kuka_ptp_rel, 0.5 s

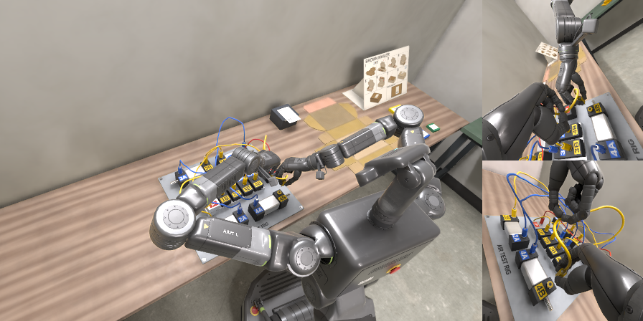R joints 108 31 -111 128 51 -40 76, 360 39 949, -5 22 -97, 69 71 12, 7, tips 16 36 124, 24 56 125, 6 60 126, -10 43 56, -22 42 51. L joints -50 117 59 131 112 -34 -11, 361 119 1032, 7 -18 -98, -37 91 -19, 0, tips 18 -38 107, 19 -52 108, 6 -45 63, -10 -43 56, -22 -42 51. Torso joints 274. Base. Camera -169 534 1863, 57 -31 -76, -37 -92 10

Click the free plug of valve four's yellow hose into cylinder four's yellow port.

R: PTP_REL {A1 -5.57, A2 -0.28, A3 -0.85, A4 -1.11, A5 -6.64, A6 -0.38, A7 1.33}
R: GRIP(0.0)
R: SET_thumb({thumb_x -1.1, thumb_y 0.0, thumb_z 0.0})
L: PTP_REL {A1 -1.18, A2 0.36, A3 -7.60, A4 0.18, A5 2.65, A6 5.32, A7 -10.69}
L: GRIP(0.1)
SET_torso({t1 1.7})
